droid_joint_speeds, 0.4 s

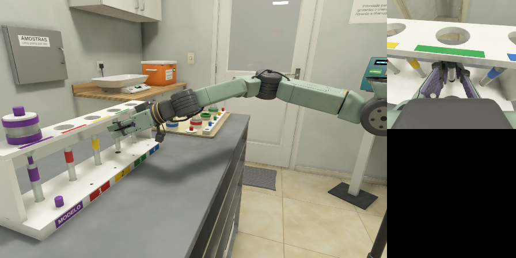R joints 1 101 -99 80 -142 53 -101, 902 460 106, 83 38 -41, 41 -91 0, 16. Torso joints 619. Base. Camera 301 870 343, 56 -77 -32, -81 -59 2

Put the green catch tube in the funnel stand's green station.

[0.00, -0.02, -0.01, -0.01, -0.04, -0.02, 0.02, 0.93, 0.000, 0.000, 0.000, 0.000]
